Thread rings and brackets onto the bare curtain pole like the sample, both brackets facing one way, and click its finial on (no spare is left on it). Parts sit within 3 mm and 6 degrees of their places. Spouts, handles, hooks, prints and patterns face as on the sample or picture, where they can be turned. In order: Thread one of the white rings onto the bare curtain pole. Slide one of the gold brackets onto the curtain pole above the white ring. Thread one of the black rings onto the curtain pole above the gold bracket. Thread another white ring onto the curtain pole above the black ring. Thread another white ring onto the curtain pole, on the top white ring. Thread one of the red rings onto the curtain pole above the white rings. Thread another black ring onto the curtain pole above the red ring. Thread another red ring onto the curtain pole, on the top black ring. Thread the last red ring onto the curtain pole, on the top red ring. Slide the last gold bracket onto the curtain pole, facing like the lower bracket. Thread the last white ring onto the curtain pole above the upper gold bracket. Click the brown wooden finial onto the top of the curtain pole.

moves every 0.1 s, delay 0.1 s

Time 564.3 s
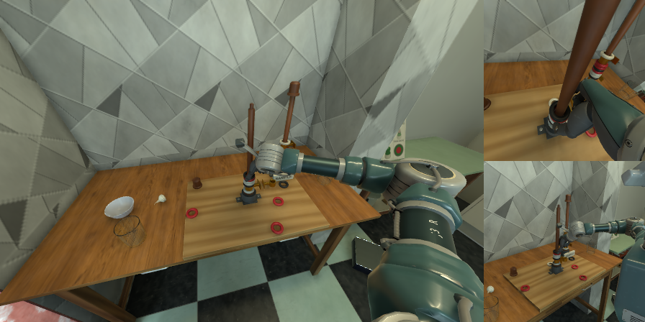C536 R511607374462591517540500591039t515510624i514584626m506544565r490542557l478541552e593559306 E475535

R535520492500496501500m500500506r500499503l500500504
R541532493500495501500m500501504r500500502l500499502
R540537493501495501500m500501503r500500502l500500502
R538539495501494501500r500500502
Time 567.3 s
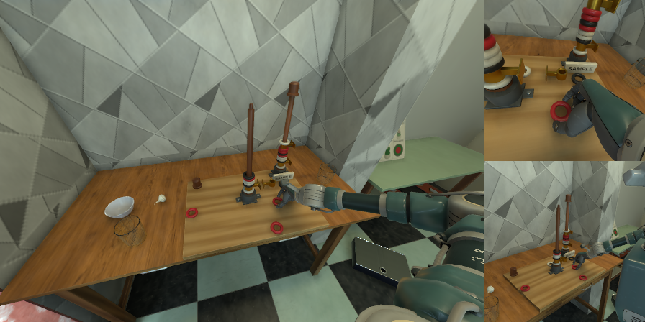C535 R544642369456589511525500597029t516515624i515575625m506544567r490541561l479539555e610563286 E475535

R500500499m500500497l501501498
Rt500510499i501491499m500500497r500501497l500501498
R500500499m500501498l500501498
R500499499
R500496499
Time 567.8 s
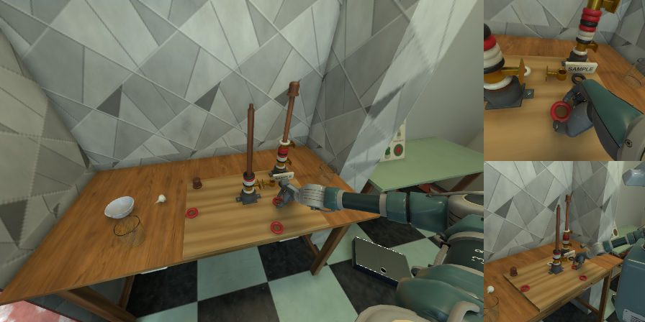C535 R544642369456589511525500597029t516516624i515575625m506544564r490541557l479541552e610563286 E475535

R499487499m500500499r500501499l500501499
R497475499
R495461499
R492451499500501500500
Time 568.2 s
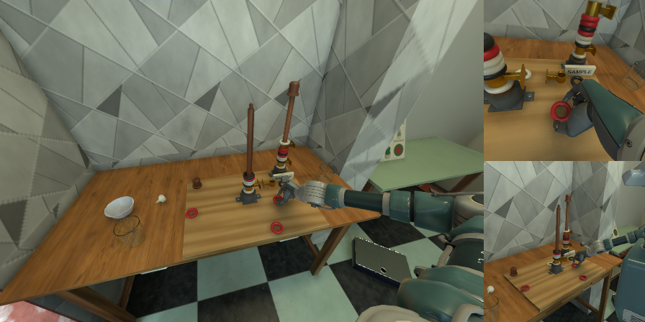C535 R543637369456589511525500597029t515516624i515575625m506545563r490542556l478542551e611562284 E475535

R491446499
R490446499500501500500
R492446499500501500500
R493445499500501500500
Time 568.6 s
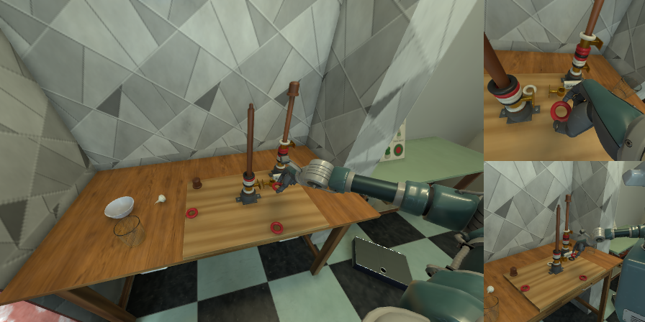C535 R540613369456589512527500596029t515516624i515575625m506545563r490542556l478542551e612559281 E475535

R495445499500501500500
R496445499501502500500
R497445499
R497445498500501500500
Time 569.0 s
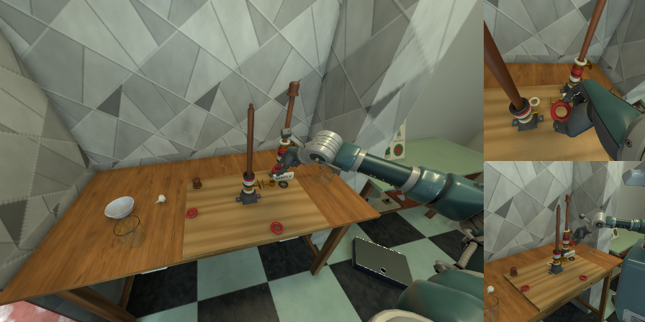C535 R538590369456589513529500596029t515516624i515575625m506545563r490542556l478542551e612558282 E475535

R497445498500501500500
R497446499500502500500e490492514
R496446499500502500500e488489517
R494445500500502500500e486486519
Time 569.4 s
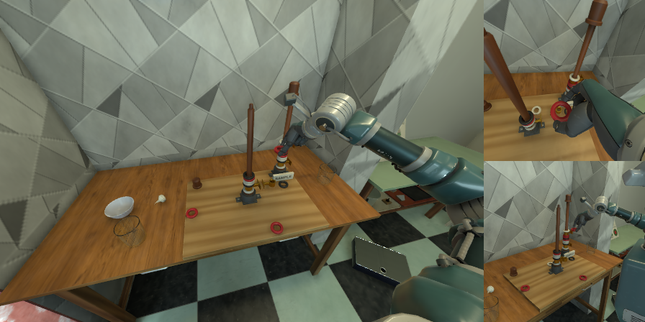C535 R537570369457589514530500595029t515516624i515575625m506545563r490542556l478542551e609556287 E475535

R491446500500502500500e483485522
R487447501500503499500e479480524
R480449502500503499500e475479526
R474452504500503500500
